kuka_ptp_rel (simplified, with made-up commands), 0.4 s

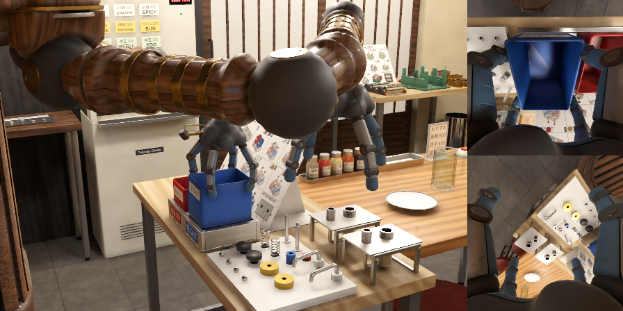R joints 66 90 -81 118 94 -98 -38, 588 -338 303, 0 0 -100, 0 100 0, 195, tips 0 -110 179, 109 0 179, 0 109 179, -109 0 179. L joints 40 80 -96 125 79 -93 40, 513 87 150, -2 3 -100, -70 71 3, 146, tips 0 86 180, 81 -7 180, 6 -80 180, -79 7 179. Torso joints 322. Base. Camera -26 -1191 639, 39 87 -29, 91 -42 -2

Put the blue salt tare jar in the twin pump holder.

L: PTP_REL {A1 1.70, A2 -0.76, A3 -0.43, A4 1.49, A5 -1.83, A6 1.30, A7 -0.16}
L: GRIP(130.9)
